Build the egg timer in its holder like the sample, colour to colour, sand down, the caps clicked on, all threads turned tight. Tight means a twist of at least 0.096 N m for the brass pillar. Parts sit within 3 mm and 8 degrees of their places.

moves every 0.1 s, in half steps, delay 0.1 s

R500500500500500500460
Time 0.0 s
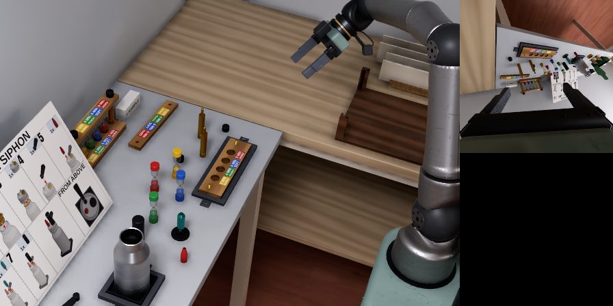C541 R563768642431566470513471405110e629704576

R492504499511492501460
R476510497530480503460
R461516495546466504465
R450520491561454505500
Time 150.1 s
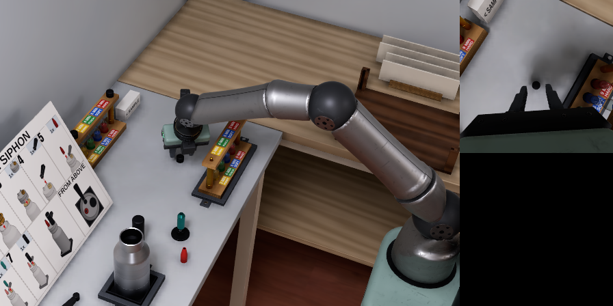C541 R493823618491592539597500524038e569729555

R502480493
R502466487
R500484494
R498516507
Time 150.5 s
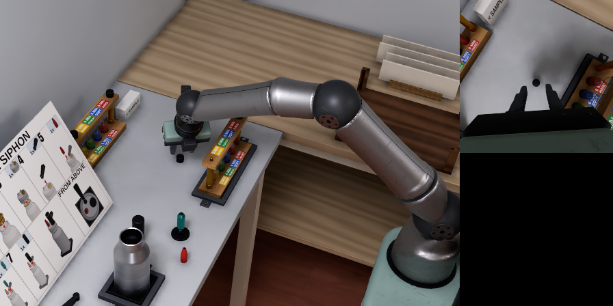C541 R493819616491592539597500524038e570727554

R498526510
R498516504
R499506501
R500504503
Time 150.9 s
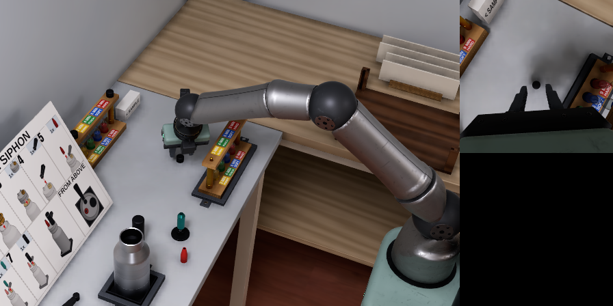C541 R493823617491592539597500524038e569729555

hold
hold
hold
R498512504
R498524510
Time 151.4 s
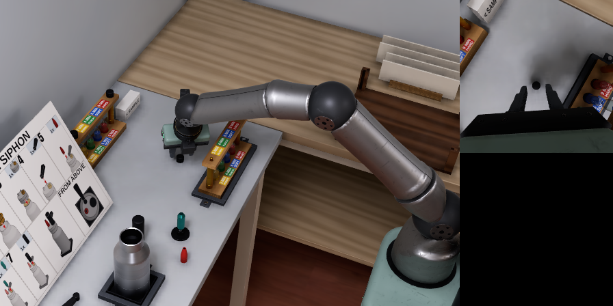C541 R493823618491592539597500524038e569729555

R498526510
R498520507
R498514504
R498508504
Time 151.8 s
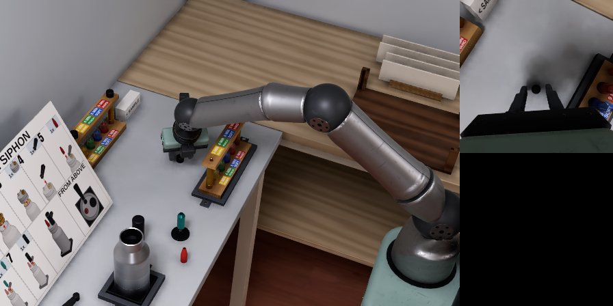C541 R492828620491592539597500524038e567732556

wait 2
R500500500
hold
R500498500
R502488496
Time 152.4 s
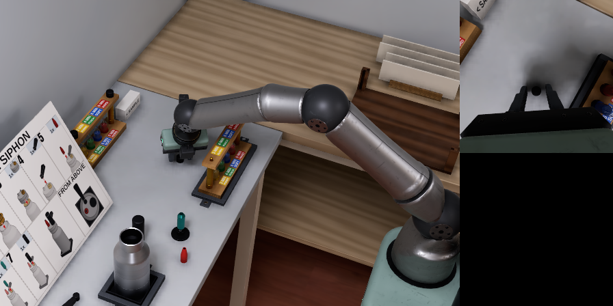C541 R492829620491592539597500524038e566733557

R504476489
R504474489
R501482492
R500488494500502500500
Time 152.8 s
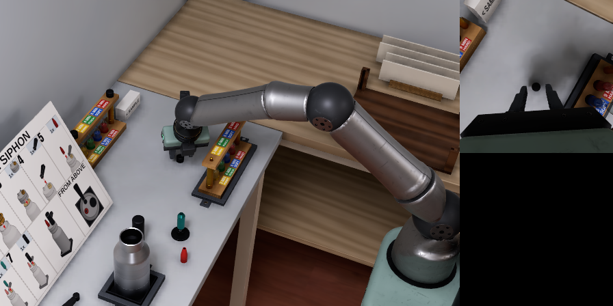C541 R493825618491592539597500524038e568730556

R502492496
R501496499
hold
hold
R502480493
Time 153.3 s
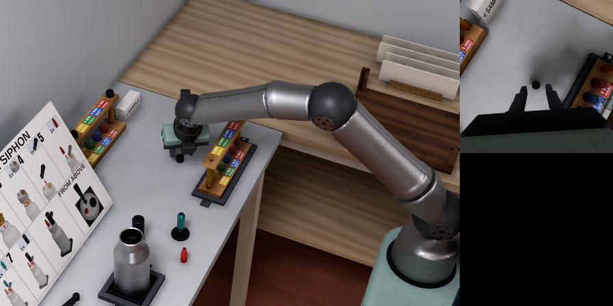C541 R493823618491592539597500523038e569729555

R504464489
R502484496
R497518505
R497526508
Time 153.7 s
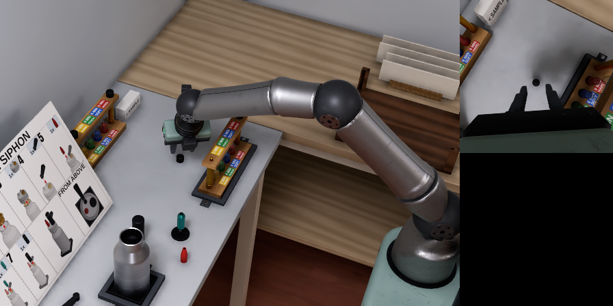C541 R493819616491592539597500523038e570727554

R500514506
R500508503
hold
hold
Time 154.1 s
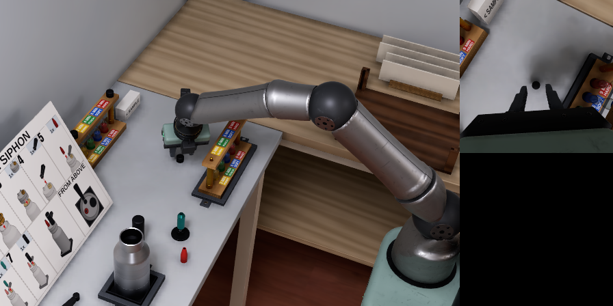C541 R493823618491592539597500523038e569729555

hold
R500512506
R496524511
R496526511
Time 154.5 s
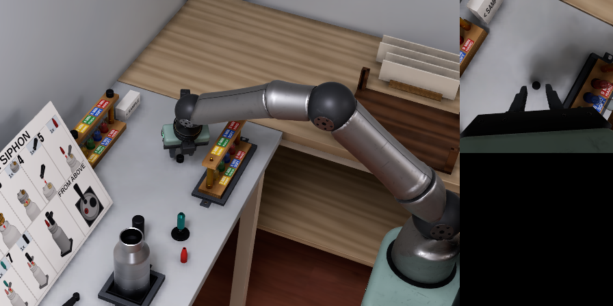C541 R493824618491592539597500523038e568730555

R498520507
R498514504
R498508504
hold
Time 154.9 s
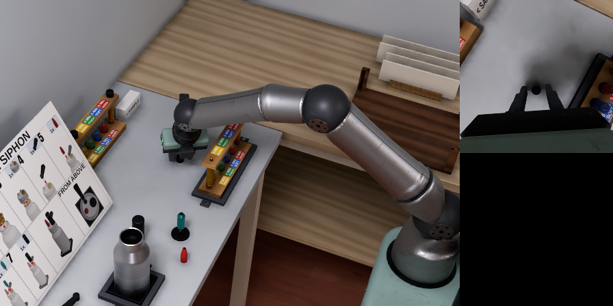C541 R492829620491592539597500523038e566732556

R500500500
hold
hold
R502488493
R504476489
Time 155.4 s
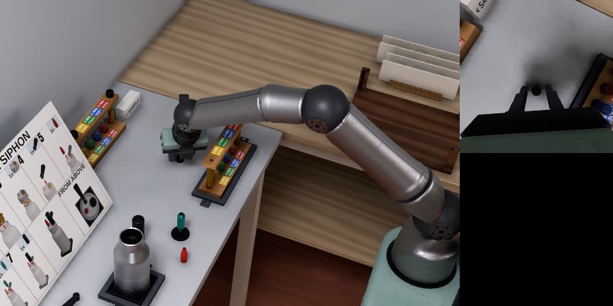C541 R492829620491592539597500523038e566733557

R504474489
R502482493
R502488496
R500490497
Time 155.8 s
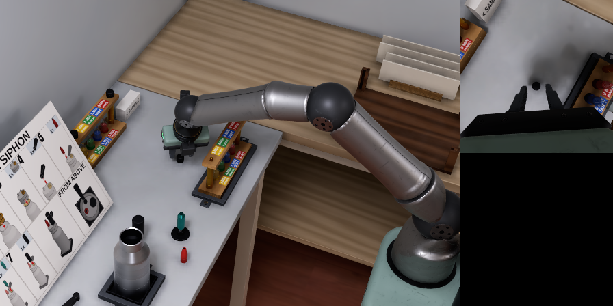C541 R493824618491592539597500523038e568730555

hold
hold
hold
R498512507
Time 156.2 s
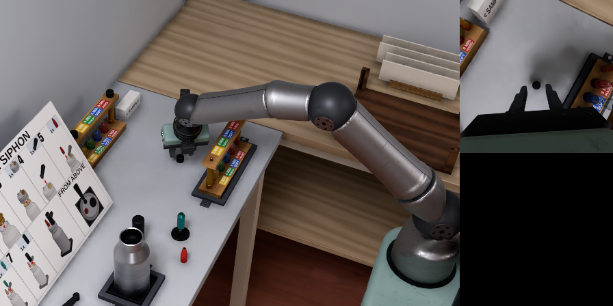C541 R493823618491592539597500523038e569729555

R496524514
R496526514
R498520510
R498514504
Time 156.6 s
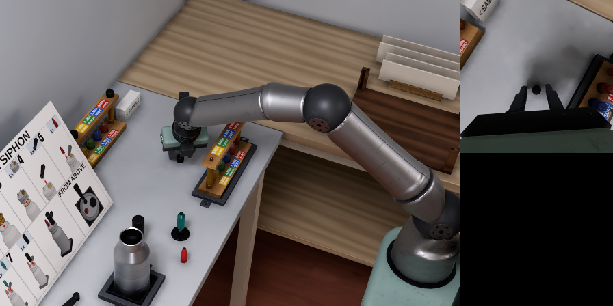C541 R492828620491592539597500523038e567732556

R497508503
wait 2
R500500500
hold
R500500500500500500462
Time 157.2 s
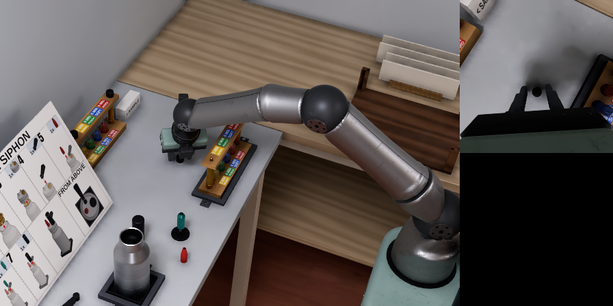C541 R492829621491592539597500523038e566733557

hold
hold
hold
R500496500
R500474500
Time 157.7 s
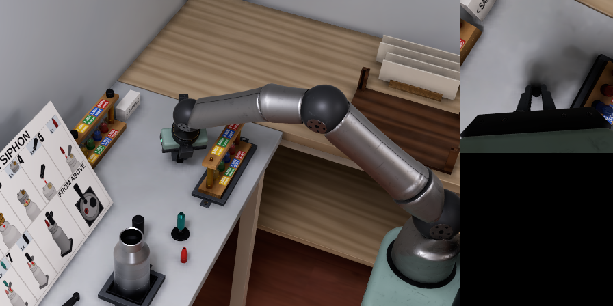C541 R492829621491592539597500523019e566733557

R501448499500498500500
R508422491499492499500
R514410480497482500500
R528414462496464498500
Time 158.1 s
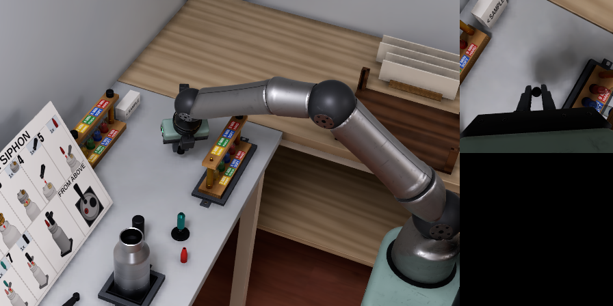C541 R492819620490592538597500526019e570728556

R539426444495448497500
R547438432496438498500
R551448425497432500500
R553456421501428501500
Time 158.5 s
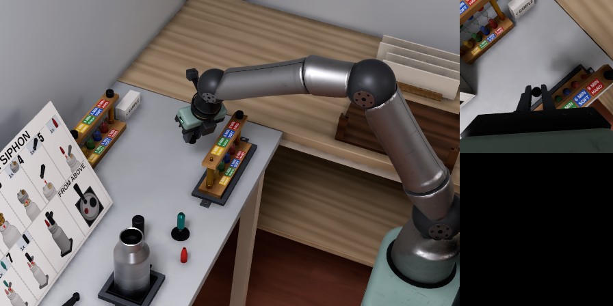C541 R500802608478593530581500559019e589713556

R550464424503430503500
R533488450503450503500
R514512480501474501500
R503520492500488500500
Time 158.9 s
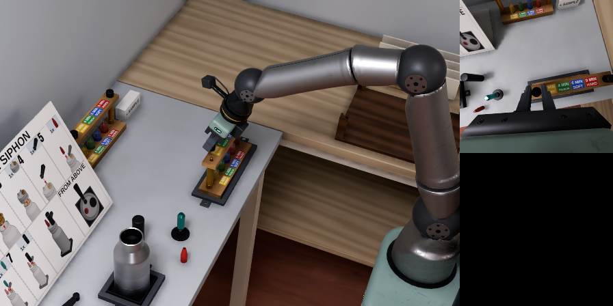C541 R510795593465592518545500590019e608704555

R503514495499492501500
hold
hold
R499500499
